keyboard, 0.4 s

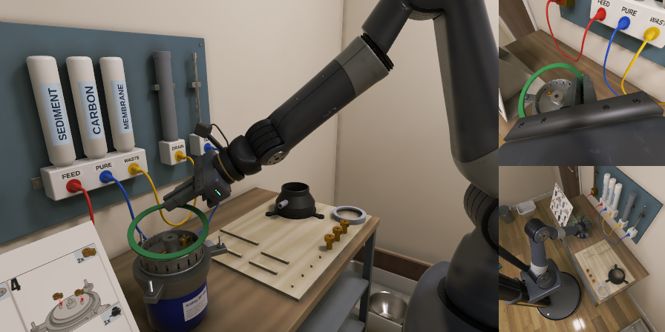R -163 237 555, -86 50 1, -16 -29 94, 9. Base. Camera 457, -1 29 96, 100 4 0

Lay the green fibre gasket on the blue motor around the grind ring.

> a3 f35 i2 e1 l2 x9
